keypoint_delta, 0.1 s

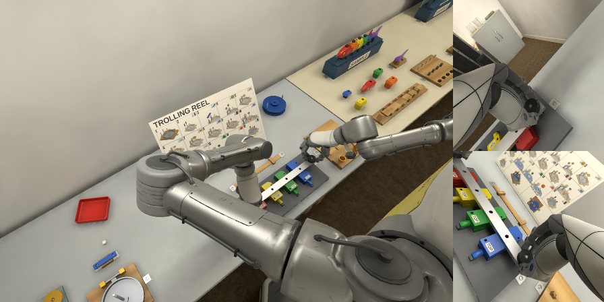R 324 879 596, 0 100 -2, -91 1 42, 24, tips 15 29 134, 26 69 135, 6 69 135, -11 46 60. L 59 878 390, 1 100 0, -33 0 94, 24, tips 15 -28 134, 25 -69 135, 6 -68 135, -11 -47 60. Base. Camera 952, 0 81 58, 100 1 0

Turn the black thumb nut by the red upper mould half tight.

R499500498477500498522499508t501521494i498491497m500491496r500500500 L499500500518501486480501511t499481494i498513496m500510496r500500500 B500500500
